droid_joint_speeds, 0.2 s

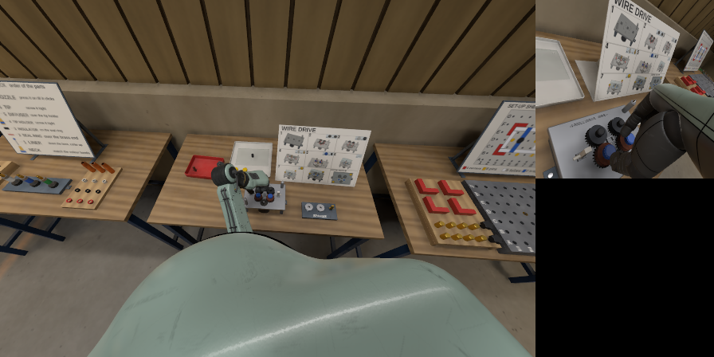R joints 8 7 117 -38 -110 61, 499 -174 163, 1 1 -100, 7 -100 -1, 15, tips 20 32 148, 20 80 150, 8 52 90, -13 48 80. Torso joints 719. Base. Head -26 56. Camera 93 -32 887, 50 -25 -83, -44 -90 0

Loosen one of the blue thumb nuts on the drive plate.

[0.02, -0.04, 0.02, 0.00, 0.00, 0.04, 0.87, 0.000, 0.000, 0.000, 0.000, 0.000, 0.000, 0.000, 0.000, 0.000, 0.000, 0.000, 0.000, 0.000, 0.000, 0.000, 0.00, 0.00, 0.00]
